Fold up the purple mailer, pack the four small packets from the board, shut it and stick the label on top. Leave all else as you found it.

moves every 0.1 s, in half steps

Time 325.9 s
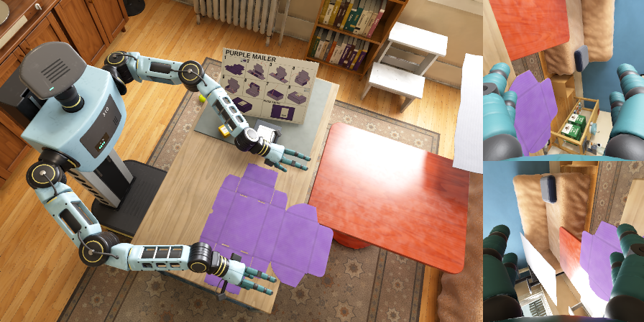C565 R530771267583547471456588515112t519434631i519566631m481566631r481434631e407752290 L566771372586546480539414468112t519566631i519434631m481434631r481566631e468733440

R497556503e504554504 L497556503e498558496
R497556503e506554503 L497558503e498558496
R497560503e506556506 L496560502e500560494
R499556501e504552504 L496556502e500556494
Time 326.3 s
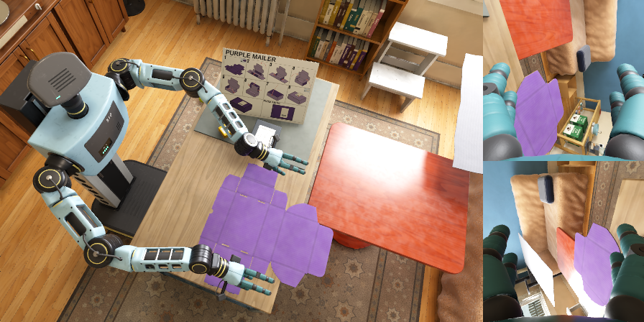C565 R530782267583547471456588515112t519434631i519566631m481566631r481434631e407761290 L566781372586546480539414469112t519566631i519434631m481434631r481566631e468742440

R497556503e504552504 L497556503e498556496
R496556502e506552503 L497556503e498556496
R496554502e504552504 L497556503e498554496
R499552501e504548504 L497552503e498550496
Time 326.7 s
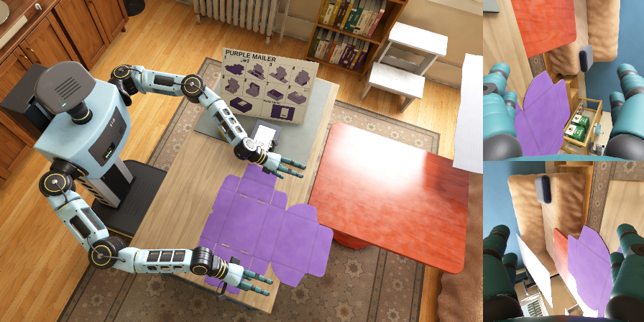C565 R529789267583547471456588515112t519434631i519566631m481566631r481434631e407770290 L566788372586546480539414469112t519566631i519434631m481434631r481566631e468751440

R499550501e506548503 L497552503e498552496
R497548503e506550503 L497548503e498552496
R497540503e506544503 L497542503e498548496
R497528503e506532503 L497528503e500532497
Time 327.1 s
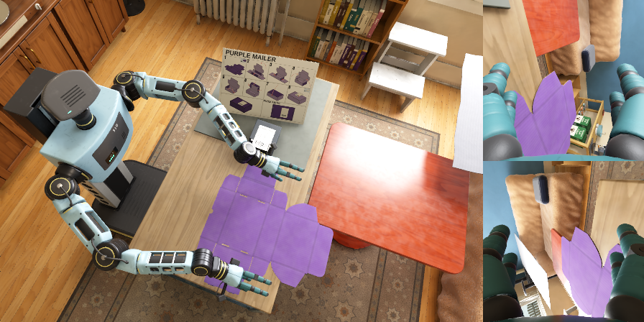C565 R530797267583547471456588515112t519434631i519566631m481566631r481434631e407778290 L566796373586546480539414469112t519566631i519434631m481434631r481566631e468759440

hold
hold
hold
hold
R499518501t500508500i500492500m500492500r500508500 L497520500t500492500i500508500m500508500r500492500
